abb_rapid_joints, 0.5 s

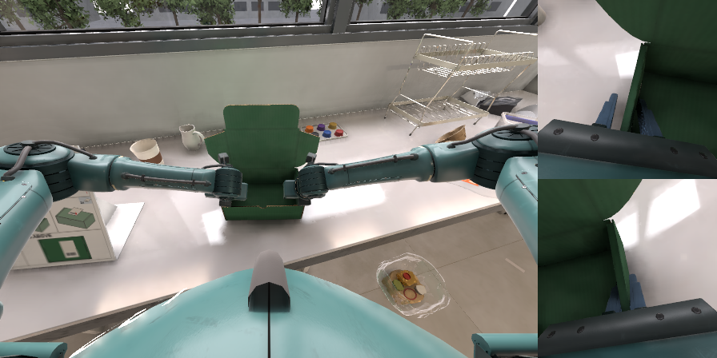R joints 87 30 -113 109 45 -66 94, 493 -97 857, 52 1 -85, 2 -100 0, 9. L joints 81 31 -106 110 42 -86 88, 488 142 861, 52 24 -82, 7 -97 -24, 34. Torso joints 396. Base. Head 0 46. Camera 109 0 1325, 70 0 -72, 0 -100 0
T_ROB_R: MoveAbsJ [87.2,30.4,-112.9,109.4,45.1,-66.4,93.9], vmax, fine, tool0;
T_ROB_R: g_MoveTo 8.9;
T_ROB_L: MoveAbsJ [81.0,31.0,-106.1,109.6,42.0,-85.6,88.0], vmax, fine, tool0;
T_ROB_L: g_MoveTo 34.5;
Set_torso [395.8];
Set_base [0.0,0.0,0.0];
Set_head [0.0,45.8];

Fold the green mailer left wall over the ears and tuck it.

T_ROB_R: MoveAbsJ [87.0,30.4,-113.2,109.4,43.9,-66.7,94.3], vmax, fine, tool0;
T_ROB_R: g_MoveTo 32.0;
T_ROB_L: MoveAbsJ [78.8,30.2,-107.2,107.0,40.0,-84.1,88.4], vmax, fine, tool0;
T_ROB_L: g_MoveTo 34.1;
Set_torso [394.7];
Set_base [0.0,-0.2,0.0];
